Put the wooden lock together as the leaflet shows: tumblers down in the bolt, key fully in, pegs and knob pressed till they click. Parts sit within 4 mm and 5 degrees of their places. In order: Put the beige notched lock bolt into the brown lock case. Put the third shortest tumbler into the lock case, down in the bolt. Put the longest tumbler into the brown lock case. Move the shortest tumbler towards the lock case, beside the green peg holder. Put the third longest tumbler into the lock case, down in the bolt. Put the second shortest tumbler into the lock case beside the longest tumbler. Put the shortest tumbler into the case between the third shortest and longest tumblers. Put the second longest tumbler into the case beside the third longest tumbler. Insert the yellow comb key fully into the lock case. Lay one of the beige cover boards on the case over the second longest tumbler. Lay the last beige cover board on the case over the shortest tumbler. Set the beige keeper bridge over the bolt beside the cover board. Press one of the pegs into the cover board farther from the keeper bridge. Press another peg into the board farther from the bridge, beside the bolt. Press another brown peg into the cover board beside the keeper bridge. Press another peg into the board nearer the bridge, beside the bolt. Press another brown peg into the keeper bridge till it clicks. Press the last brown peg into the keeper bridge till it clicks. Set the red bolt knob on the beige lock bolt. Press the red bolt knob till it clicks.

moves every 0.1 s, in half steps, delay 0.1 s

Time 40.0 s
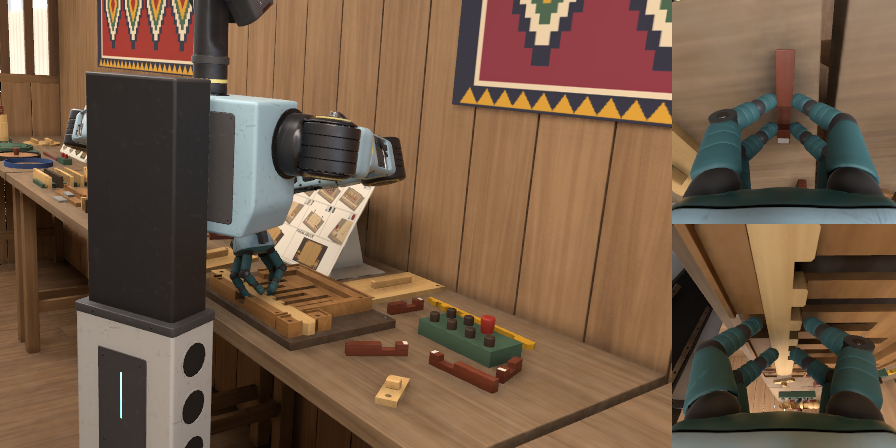C513 R468615594527590466580499560048t519467631i519531631m481519628r481482629e525544597 L381622717500600500451500587011t519514630i519486630m481486631r481513630e358543647

R504456496i500503500m500511502r500489502 Lt500474484i500539471r500461471
R512428497504500502500i500497500m500506501r500494501
R526410496506500504500i500495500 L500492496500502500500
R562408498510500507500i500496500r500498500 L502470496500504500500
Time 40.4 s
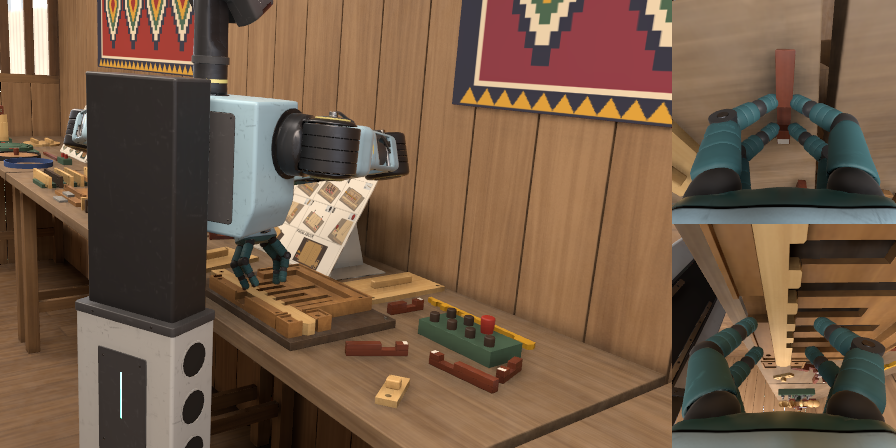C513 R469607594526591467580499560057t519465631i519538631m481533631r481467631e527541597 L381622717500600500451500587009t519513629i519488630m481487630r481512630e358543647

R596418499511500509500 L507446490500510500500
R630440499515500511500 L526426470500526500500
R650460499517500513500 L546420445500544500500
R661478498521500514500 L570432417500564500500
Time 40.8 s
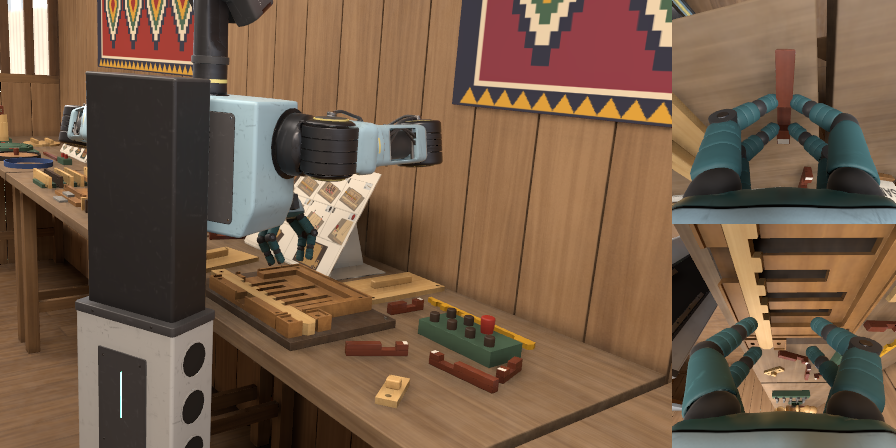C513 R484595595520594474580500560054t519465631i519535631m481534631r481465631e542533588 L383614714500600500459500591009t519513629i519488630m481487630r481512630e356541646

R665490498523500516500 L586448398500580500500
R666498500523500516500 L592468386498592500500
R666500500521500516500 L595480385498600500500e483486487
R668502500521500514500 L594490386498604500500
